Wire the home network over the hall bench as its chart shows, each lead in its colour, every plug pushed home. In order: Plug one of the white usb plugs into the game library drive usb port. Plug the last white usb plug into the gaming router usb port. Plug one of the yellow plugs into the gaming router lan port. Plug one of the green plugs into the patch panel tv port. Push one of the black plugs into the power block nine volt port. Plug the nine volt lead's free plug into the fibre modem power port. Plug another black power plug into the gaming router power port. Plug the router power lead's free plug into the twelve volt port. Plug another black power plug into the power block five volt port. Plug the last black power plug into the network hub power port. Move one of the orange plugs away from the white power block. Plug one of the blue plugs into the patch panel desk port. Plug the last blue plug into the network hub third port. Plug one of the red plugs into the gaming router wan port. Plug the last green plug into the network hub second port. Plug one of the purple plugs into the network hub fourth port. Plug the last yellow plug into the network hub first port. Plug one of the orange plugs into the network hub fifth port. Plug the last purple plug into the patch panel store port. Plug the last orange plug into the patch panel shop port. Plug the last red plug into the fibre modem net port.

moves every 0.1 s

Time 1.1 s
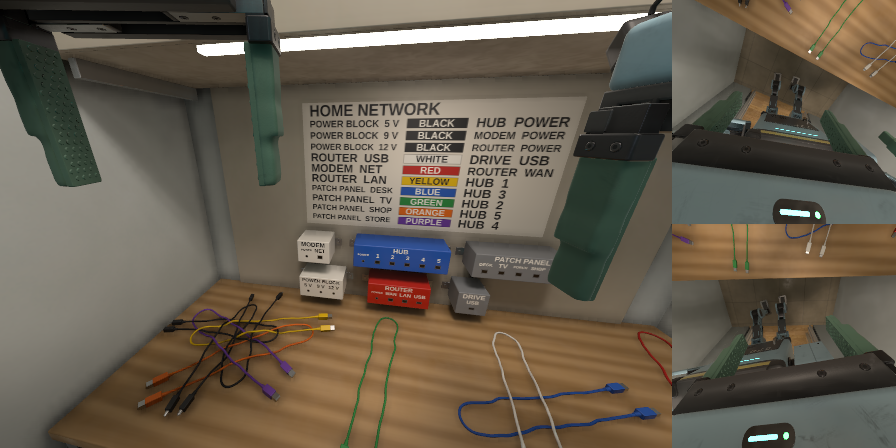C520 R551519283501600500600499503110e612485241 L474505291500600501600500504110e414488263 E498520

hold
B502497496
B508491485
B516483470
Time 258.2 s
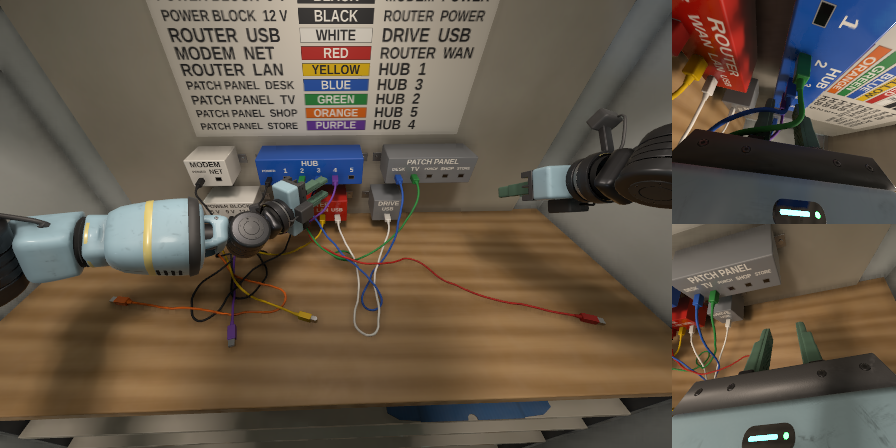C540 R589564355492564576599500510034e641528253 L493574376560502580501400502026e400547294 E500540

L494474473500513505474
L492468463501521507500
L497473461501526509500
L500484467501527511500
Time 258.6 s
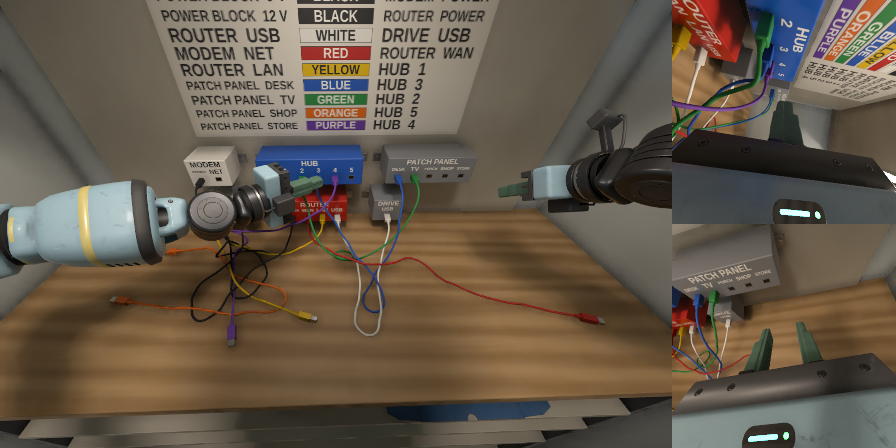C540 R589564355492564576599500510034e641528253 L491563363579509561511401501000e388543286 E500540

L501493472501526511500e489534490
L500500474502526511500e498530496
L501501472503528512500
L500504471505529513500
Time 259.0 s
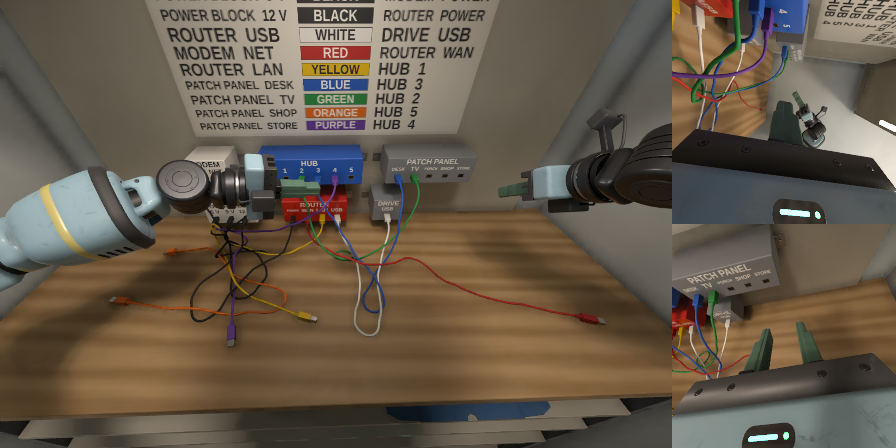C540 R589564355492564576599500510034e641528253 L492561351594523527526404491000e385553283 E500540

L498510472507529514500
L496516474510528515500
L493522477513525515500
L489525480517523515500e505493505
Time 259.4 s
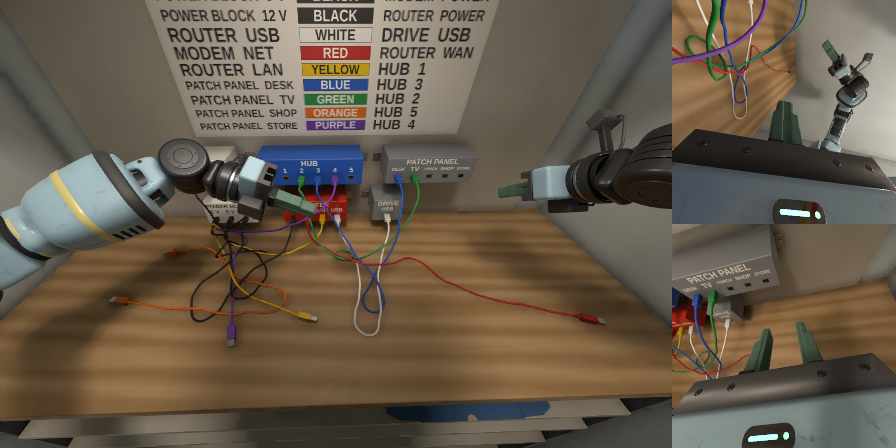C540 R588565355492564576599500510034e640528253 L489568340590542494538414465000e389554286 E500540

L488525482519523513500
L487521483520523511500
L487519484522522509500
L487517485523522506500
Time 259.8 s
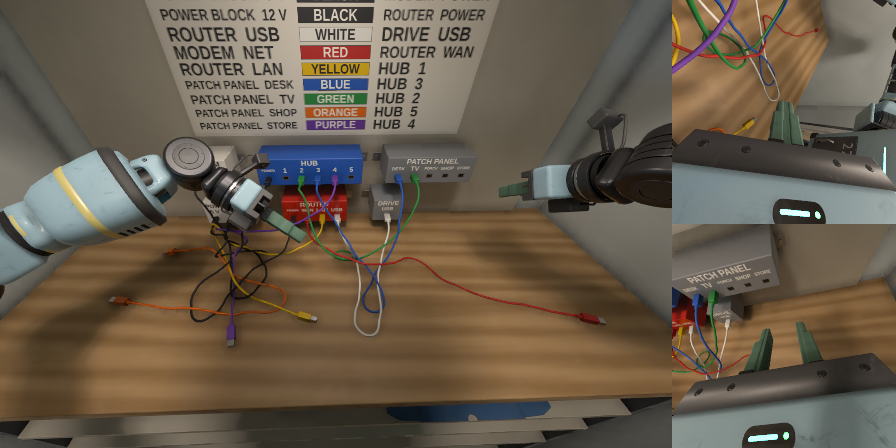C540 R588564355492564576599500510034e640528252 L484577332577561481533437430000e390553287 E500540

L488516485522522504500e495500496
L488518486523522502500e494503495
L489522486523522500500e491507492
L489531486522522498500e490514490
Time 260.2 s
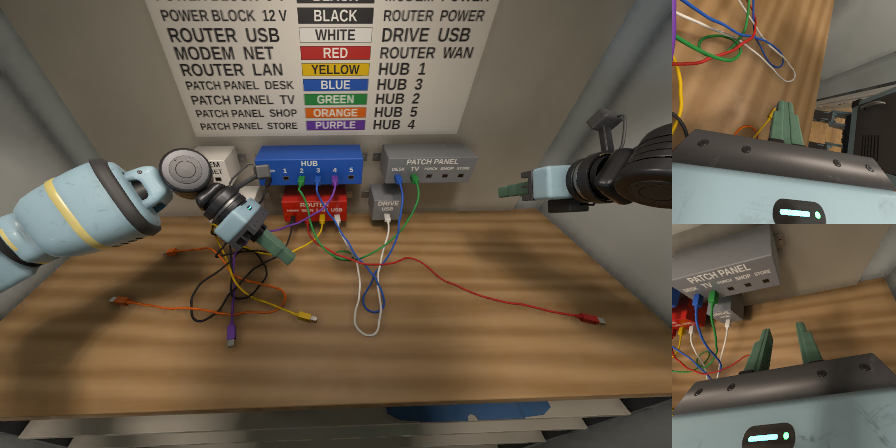C540 R588565355492564576599500510034e640528253 L479585326568570479507466406000e387555284 E500540

L490540486522522495500e489520487
L494544486520520494500
L502541487515516495500
L509534489509510497534
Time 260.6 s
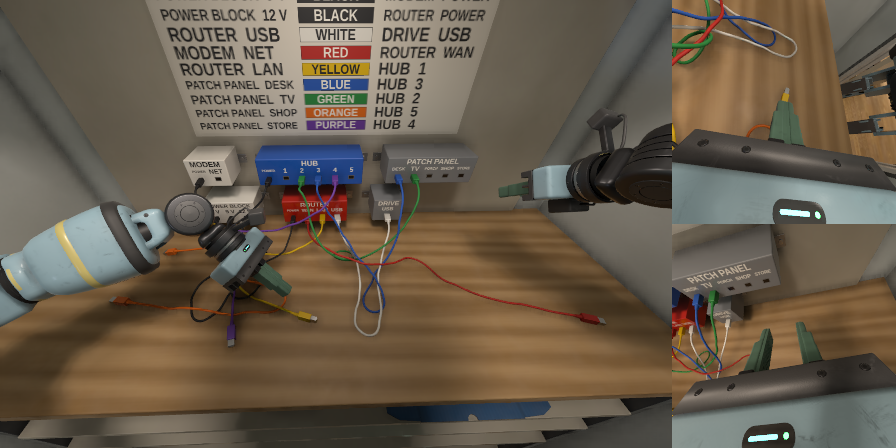C540 R589564355492564576599500510034e641528253 L477602320567571479476493403000e384564280 E500540

L513525492504504498500
L512515495
L507506498500500500500
hold
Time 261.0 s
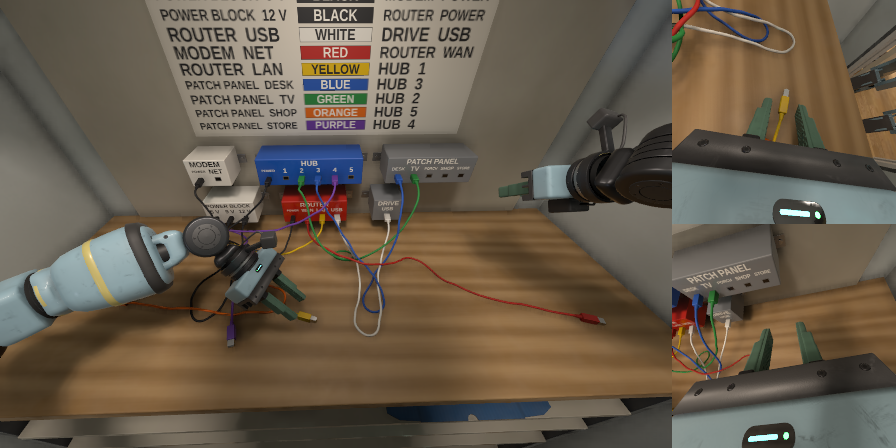C540 R588564355492564576599500510034e640528253 L481610317568570479472497404034e386568280 E500540

hold
hold
hold
L501504499501498500500
L502508497503496500500
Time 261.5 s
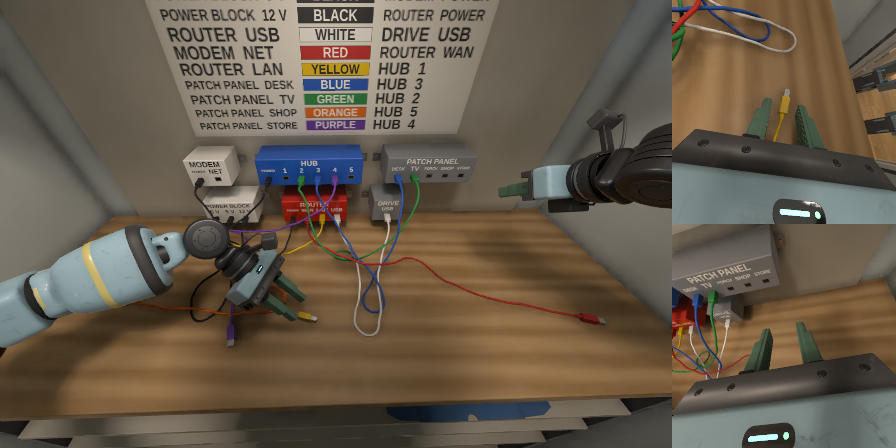C540 R588564355492564576599500510034e640528253 L481611317568571481474498403034e386568280 E500540

L503510497502496500500
L503508499
L503507500
L501506500
